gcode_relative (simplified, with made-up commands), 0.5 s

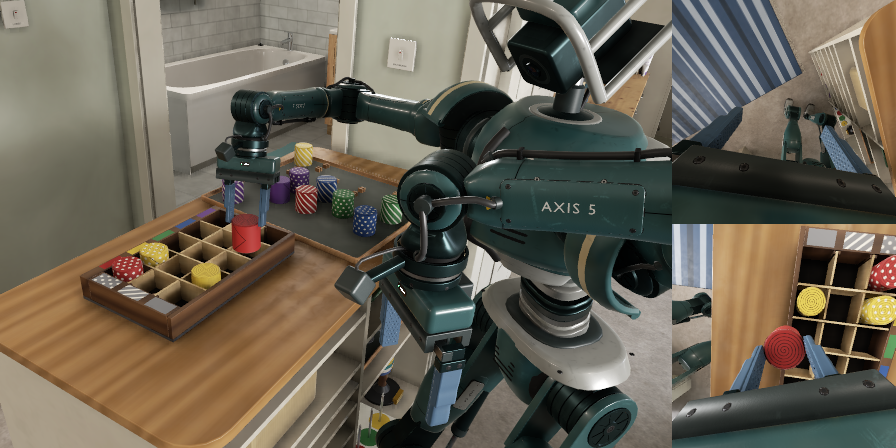R 449 -303 158, 11 22 -97, 88 -47 -1, 54. L 370 259 252, 0 0 -100, 0 -100 0, 110. Base. Camera 609 661 659, -30 -84 -46, -95 31 6

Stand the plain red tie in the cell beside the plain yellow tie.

T1 G91 G1 X116.1 Y58.1 Z-3.8 A0.0 B0.0 C0.0 S47.8
